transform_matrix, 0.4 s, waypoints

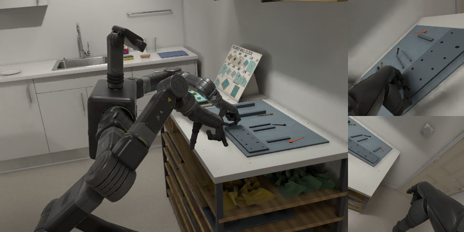R 340 -339 185, 0 1 -100, 100 0 0, 65, tips 15 -9 124, 15 99 126, 7 44 74, -10 40 66, -21 39 60. L 522 150 25, 0 0 -100, -100 -1 0, 1, tips 17 -34 106, 19 -57 107, 7 -44 69, -10 -41 61, -21 -40 55. Base. Camera 181 -1267 645, 6 93 -36, 99 -9 -7
right matrix: 0.000 1.000 -0.003 0.340 1.000 0.000 0.006 -0.339 0.006 -0.003 -1.000 0.185; gripper: 0.065; thumb: 0.015 -0.009 0.124; index: 0.015 0.099 0.126; middle: 0.007 0.044 0.074; ring: -0.010 0.040 0.066; little: -0.021 0.039 0.060
left matrix: 0.015 -1.000 0.003 0.522 -1.000 -0.015 0.001 0.150 -0.001 -0.003 -1.000 0.025; gripper: 0.001; thumb: 0.017 -0.034 0.106; index: 0.019 -0.057 0.107; middle: 0.007 -0.044 0.069; ring: -0.010 -0.041 0.061; little: -0.021 -0.040 0.055
base: 0.000 0.000 0.000

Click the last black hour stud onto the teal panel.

right index: 0.015 0.103 0.125; ring: -0.010 0.040 0.065
left matrix: 0.014 -1.000 0.004 0.522 -1.000 -0.014 0.001 0.150 -0.001 -0.004 -1.000 0.035; gripper: 0.000; thumb: 0.018 -0.041 0.103; index: 0.020 -0.051 0.104; middle: 0.007 -0.044 0.064; ring: -0.010 -0.042 0.057; little: -0.021 -0.040 0.052
